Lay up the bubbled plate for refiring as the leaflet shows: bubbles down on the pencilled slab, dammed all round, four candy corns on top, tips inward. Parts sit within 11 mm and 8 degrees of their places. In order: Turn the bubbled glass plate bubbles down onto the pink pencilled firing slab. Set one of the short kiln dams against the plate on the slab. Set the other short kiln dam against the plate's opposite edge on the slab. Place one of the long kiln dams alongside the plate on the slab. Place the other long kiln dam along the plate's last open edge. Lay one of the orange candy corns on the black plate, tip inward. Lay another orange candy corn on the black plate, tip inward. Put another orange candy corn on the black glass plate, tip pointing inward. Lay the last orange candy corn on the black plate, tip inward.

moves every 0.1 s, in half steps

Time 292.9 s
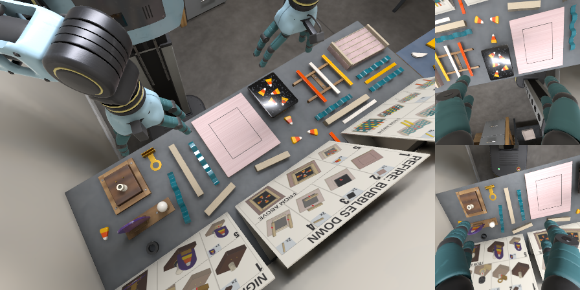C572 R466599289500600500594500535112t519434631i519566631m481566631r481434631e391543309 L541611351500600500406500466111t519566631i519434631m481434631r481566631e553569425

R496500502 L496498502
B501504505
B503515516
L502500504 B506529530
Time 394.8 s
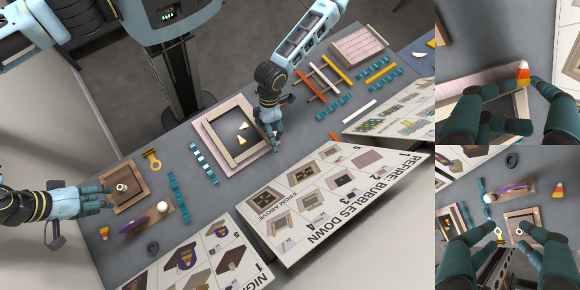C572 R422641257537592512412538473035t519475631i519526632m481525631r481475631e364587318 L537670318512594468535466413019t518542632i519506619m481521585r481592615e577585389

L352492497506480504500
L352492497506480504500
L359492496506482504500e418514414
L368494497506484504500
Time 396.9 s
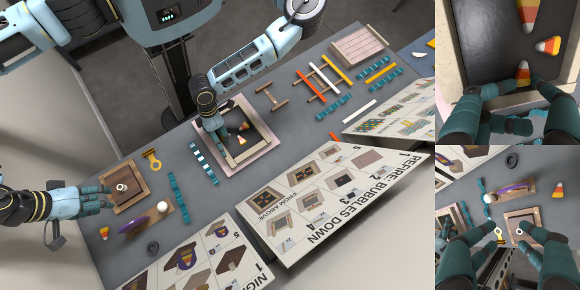C572 R422640257537592512412538473035t519475631i519526632m481525631r481475631e364588318 L496677316515596476550472418019t518542632i519506619m481521585r481592615e550595364

hold
hold
hold
Lt500506500i500499500
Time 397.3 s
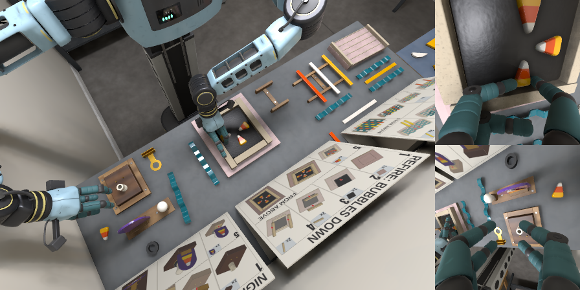C572 R422640257537592512412538473035t519475631i519526632m481525631r481475631e364588318 L496678316515596476550472418020t518542632i519506619m481521585r481592615e550595364

Li500499500
Lt500507499i500501500
Lt500505499i500501500
Lt500504500
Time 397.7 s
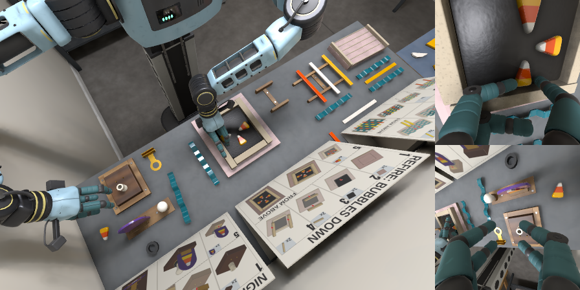C572 R422640257537592512412538473035t519475631i519526632m481525631r481475631e364588318 L496678316515596476550472418027t518550631i519506619m481521585r481592615e550595364

Lt500503500
hold
Lt500501500
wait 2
Rt500507501i500509501m500497501r500503501
hold
Rt500507500i500508500m500497501r500503501 Lt500501499
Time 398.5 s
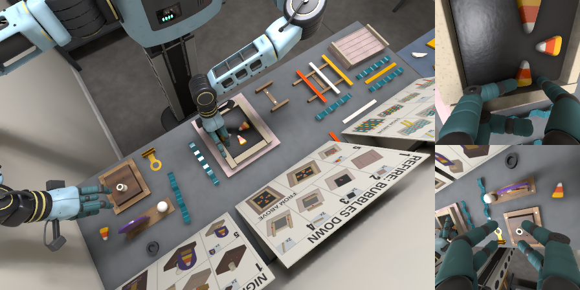C572 R422640257537592512412538473036t519480632i519531632m481524632r481476631e364588318 L496678316514596476550472418030t518552632i519506619m481521585r481592615e550595364

Rt500508500i500507500m500496501r500504501
Ri500506500m500496501r500504501 Lt500501500
Ri500506499m500495500r500504500
Ri500506499m500494500r500505500
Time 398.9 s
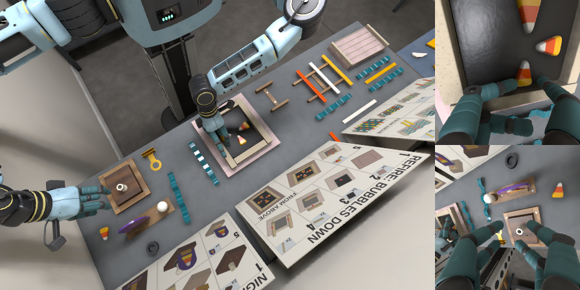C572 R422640257537592512412538473035t519487632i519539632m481519633r481481632e364588318 L496678316514596476550472418031t518553631i519506619m481521585r481592615e550595364

Rm500494499r500506499
Rm500494499r500506499
Rm500494499r500506500
Rm500495499r500505499
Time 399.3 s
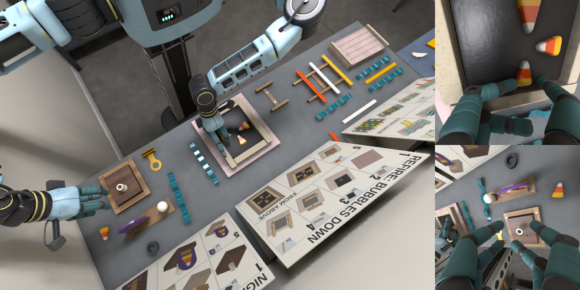C572 R422640257537592512412538473039t519487632i519543631m481513632r481487632e364588318 L496678316514596476550472418031t518553631i519506619m481521585r481592615e550595364

hold
hold
R492510493505500509500r500501500 L499480503
R482526482507498519500e527484466 L502456504
